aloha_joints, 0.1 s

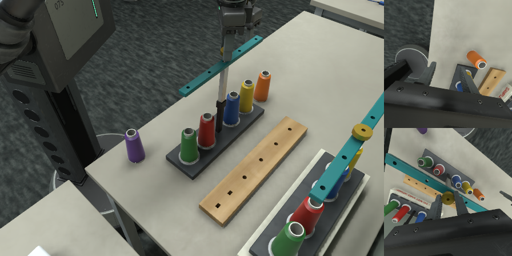R joints 133 -3 -125 73 -69 51 -36, 563 -51 312, 0 0 -100, -32 95 0, 29. L joints 123 21 -127 95 -63 28 45, 560 210 182, 0 0 -100, 90 -44 0, 56. Torso joints 631. Base. Camera 657 -658 715, -19 64 -75, 96 28 0
[2.140, 0.358, -2.215, 1.655, -1.104, 0.495, 0.783, 0.51, 2.315, -0.058, -2.174, 1.270, -1.201, 0.894, -0.634, 0.26, 0.631, 0.000, 0.000, 0.000]

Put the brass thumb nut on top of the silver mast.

[2.140, 0.358, -2.215, 1.656, -1.104, 0.495, 0.783, 0.51, 2.305, -0.052, -2.165, 1.282, -1.197, 0.875, -0.623, 0.14, 0.631, 0.000, 0.000, 0.000]
